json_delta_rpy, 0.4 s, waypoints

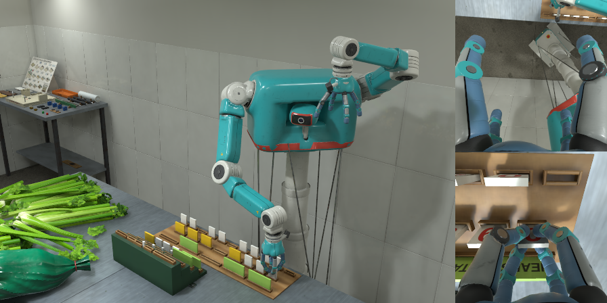R 427 -200 41, 1 1 -100, 100 -5 1, 10, tips 0 -12 124, 12 0 124, 0 12 124, -12 0 125. L 419 -2 621, 0 0 -100, 0 -100 0, 126, tips 0 73 123, 73 0 123, 0 -73 123, -73 0 123. Base. Camera 1857 -574 1063, -92 13 -36, 14 99 1

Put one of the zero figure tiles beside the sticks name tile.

{"right": {"position": {"x": -3.6, "y": -7.8, "z": 53.1}, "rotation": {"roll": 0.0, "pitch": -0.3, "yaw": 0.0}, "grip": 0.00, "thumb": {"thumb_x": 0.0, "thumb_y": 32.0, "thumb_z": -27.3}, "index": {"index_x": -40.0, "index_y": 0.0, "index_z": -40.4}, "middle": {"middle_x": 0.0, "middle_y": -42.2, "middle_z": -42.4}, "ring": {"ring_x": 40.0, "ring_y": 0.0, "ring_z": -40.7}}, "left": {"position": {"x": -0.2, "y": -0.1, "z": 0.1}}}
